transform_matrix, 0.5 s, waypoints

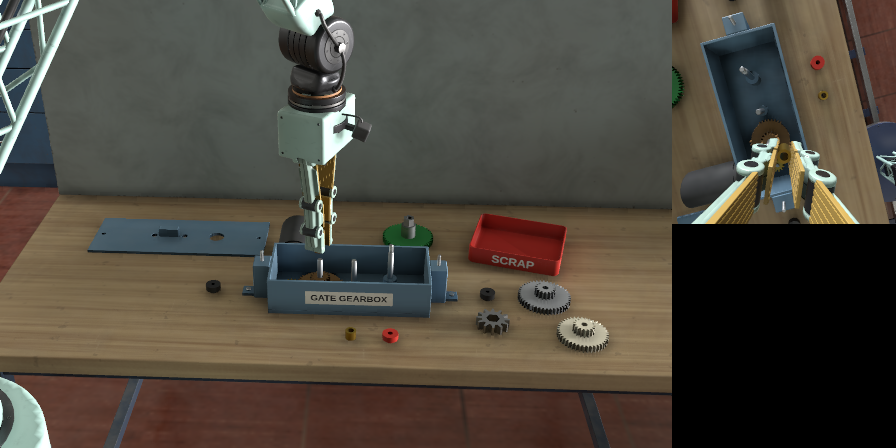R 523 -443 140, 0 -1 -100, -92 39 -1, 16. Base. Camera -731 -521 884, 87 3 -50, 4 -100 1
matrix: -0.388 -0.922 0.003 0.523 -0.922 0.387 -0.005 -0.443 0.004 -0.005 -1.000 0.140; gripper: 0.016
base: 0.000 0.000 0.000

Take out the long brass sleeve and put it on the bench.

matrix: -0.389 -0.921 -0.003 0.435 -0.921 0.389 -0.001 -0.442 0.002 0.003 -1.000 0.071; gripper: 0.012
